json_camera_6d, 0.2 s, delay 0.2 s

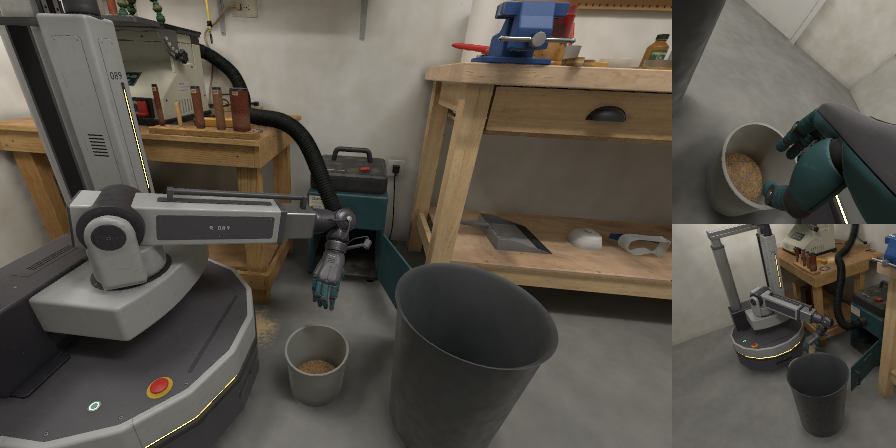R -10 217 863, -6 94 35, -27 32 -91, 38, tips 15 21 122, 21 74 123, 4 74 123, -12 75 120, -28 76 107. Camera 842, 4 -89 -45
{"arm": {"position": [-0.010, 0.217, 0.863], "rotation": [0.960, 0.146, -0.239, -0.274, 0.321, -0.906], "gripper": 0.038, "thumb": [0.015, 0.021, 0.122], "index": [0.021, 0.074, 0.123], "middle": [0.004, 0.074, 0.123], "ring": [-0.012, 0.075, 0.120], "little": [-0.028, 0.076, 0.107]}}

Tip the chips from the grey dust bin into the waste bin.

{"arm": {"position": [-0.011, 0.242, 0.876], "rotation": [0.960, 0.146, -0.239, -0.274, 0.321, -0.906], "gripper": 0.038, "thumb": [0.015, 0.020, 0.122], "index": [0.021, 0.074, 0.123], "middle": [0.004, 0.074, 0.123], "ring": [-0.012, 0.075, 0.120], "little": [-0.028, 0.076, 0.108]}}
